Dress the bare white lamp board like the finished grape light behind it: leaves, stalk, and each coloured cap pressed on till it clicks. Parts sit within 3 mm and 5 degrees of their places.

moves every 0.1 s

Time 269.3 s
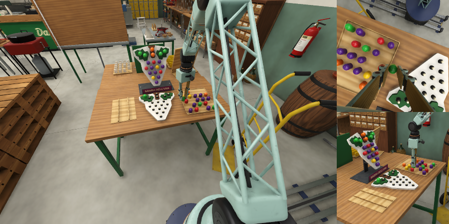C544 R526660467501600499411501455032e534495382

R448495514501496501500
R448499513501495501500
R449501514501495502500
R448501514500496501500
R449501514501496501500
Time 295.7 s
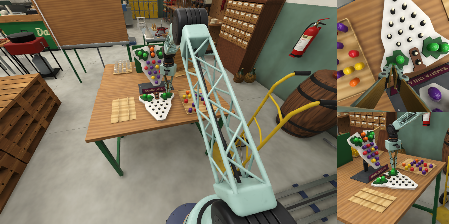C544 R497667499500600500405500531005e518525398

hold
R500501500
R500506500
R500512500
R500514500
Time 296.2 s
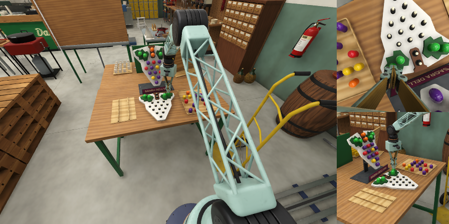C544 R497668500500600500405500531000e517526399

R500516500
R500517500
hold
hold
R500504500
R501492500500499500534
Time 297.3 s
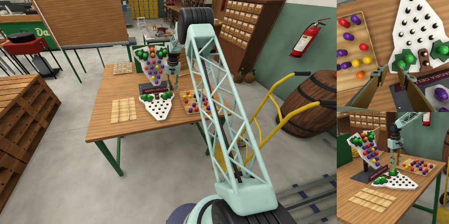C544 R508665502500600500401500517040e524524399

R553500513500485500500
R554501513500485500500
R554502512500485500500
R550505512500486499500
R543506511500486499500
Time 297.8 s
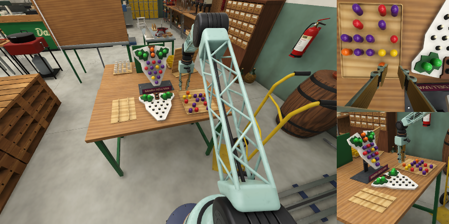C544 R536666509499600499401499490040e540529403

R531507508501488499500
R521509505501491499500
R510509502
R503509501
R500506500
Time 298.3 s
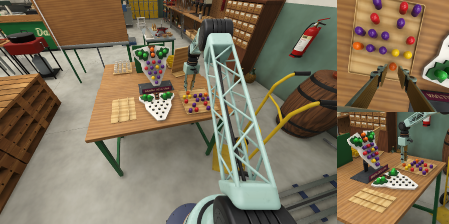C544 R546670511499600500403499476040e546534405

R499504500
hold
R500500500
hold
hold
R500506500500499500500
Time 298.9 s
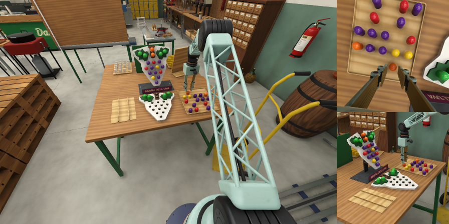C544 R545671511500600500403500477040e546534405

R500512500
R500515500
R500513500
R500509500
hold
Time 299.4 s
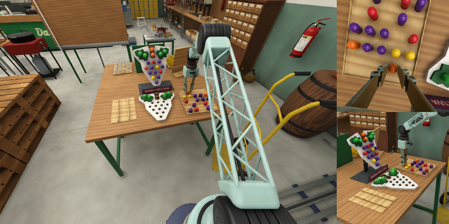C544 R545678511500600500403500476040e546537407

R500501500
R500499500500500500460
hold
R500500500
hold
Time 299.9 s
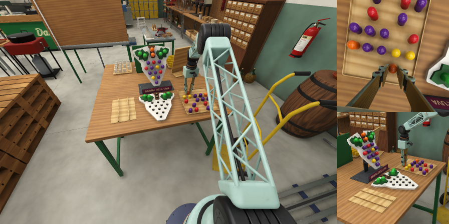C544 R545678511500600500403500476033e546538407

hold
hold
R500489500
R499478500
R494469499
R485471498
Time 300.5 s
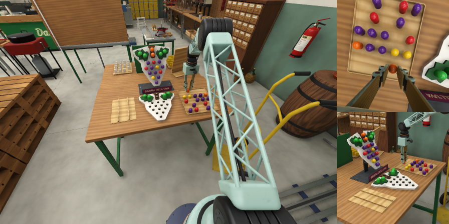C544 R544669511500600501403500476033e545533405

R472473496
R461476495
R454484493
R451489493
R450495493
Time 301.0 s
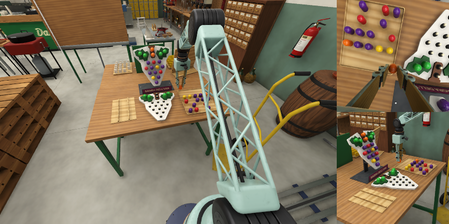C544 R522659508501600500403501476033e534525401

R449499494
R449500494
R449500493
R449500493
R450501493
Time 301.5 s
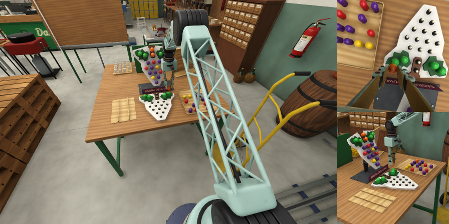C544 R496659504501600500403501476033e518526399

R450501493
R450501493
R453502494
R459504495
R470505496
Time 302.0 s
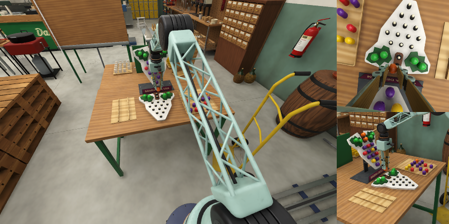C544 R474660501501600500403501476033e504529397

R481505497
R491506499
R497508500
R500507500
R501504500
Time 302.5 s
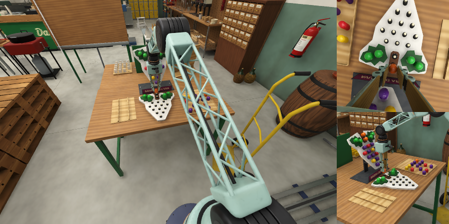C544 R468664500500600500403500476033e501531397

hold
hold
hold
R500508500
R500516500
R500520500
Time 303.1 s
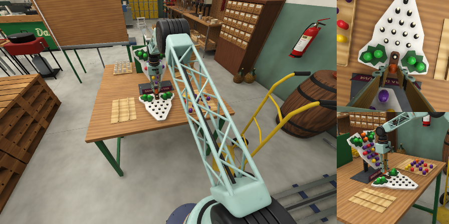C544 R469665500500600500403500476033e501533398

R500516500
R500510500
R500506500501500500510
R500502500500500500506
hold
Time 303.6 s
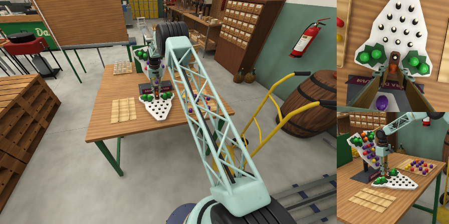C544 R469672500500600500403500476033e501535399

hold
hold
hold
hold
hold
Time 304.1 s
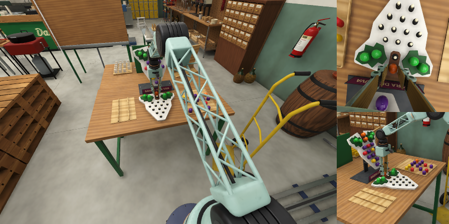C544 R469672500500600500403500476039e501536399

R500492500
R500486500
R500486500
R500494500
R500499500
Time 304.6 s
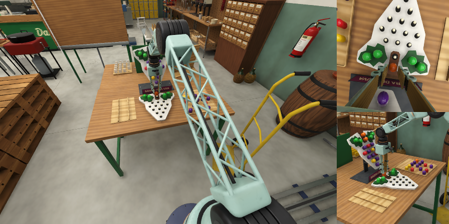C544 R469668500500600500403500476039e501533398

R500499500500500500461
hold
hold
hold
hold
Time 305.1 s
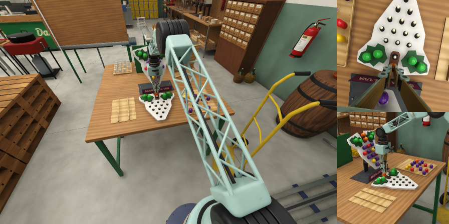C544 R469667500500600500403500476000e501533398

hold
hold
R500505500
R500511500
R500515500
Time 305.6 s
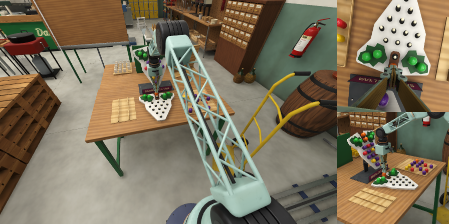C544 R468669501500600500403500476000e501534399

R500516500
R500517500
hold
hold
R500504500
R501492500500500499534
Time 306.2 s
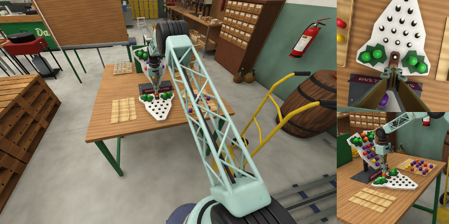C544 R469668500500600500403500476000e501534398

R507489500
R516490500
R531498501
R542500501
R551499501
